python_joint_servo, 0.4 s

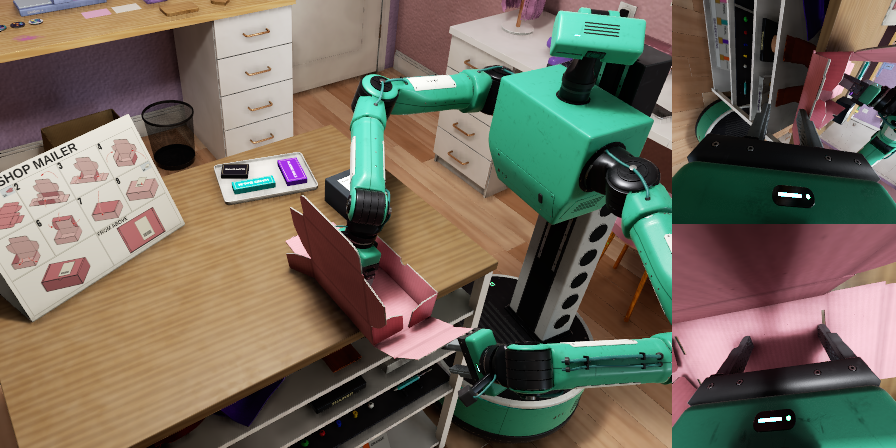R joints 99 1 -104 66 -84 75 -123, 690 84 876, 18 2 -98, 12 -99 0, 96. L joints 67 67 -61 85 124 -78 21, 615 382 916, 10 -73 -68, 9 -67 74, 39. Torso joints 515. Base. Camera 1169 932 1864, -35 -68 -64, -90 44 3
right.servo_j([1.733, 0.019, -1.824, 1.152, -1.471, 1.311, -2.142])
right.gripper.move(0.096)
left.servo_j([1.166, 1.165, -1.056, 1.485, 2.165, -1.367, 0.371])
left.gripper.move(0.039)
torso.move(0.515)
base.move(0.000, 0.000, 0.000)

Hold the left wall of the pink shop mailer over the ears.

right.servo_j([1.714, 0.017, -1.835, 1.151, -1.479, 1.295, -2.150])
right.gripper.move(0.097)
left.servo_j([1.212, 1.101, -1.060, 1.545, 2.201, -1.296, 0.476])
left.gripper.move(0.072)
